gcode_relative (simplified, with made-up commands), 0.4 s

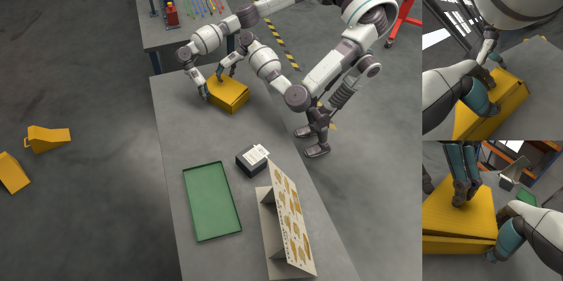R 863 0 847, -10 4 -99, -23 97 7, 76, tips 21 8 153, 30 104 155, 6 104 155. L 713 -33 903, 18 5 -98, -94 -29 -18, 48, tips 22 -24 154, 33 -93 155, 9 -93 154. Base. Camera 1013 1292 2149, -7 -58 -81, -97 23 -8

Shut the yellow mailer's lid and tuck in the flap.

T1 G91 G1 X0.0 Y0.0 Z0.0 A0.0 B0.0 C0.0 S74.2
T2 G91 G1 X-1.6 Y-0.8 Z-12.5 A-1.7 B5.5 C-0.2 S45.7
T2 M100 (middle) 0.9 0.5 -0.1
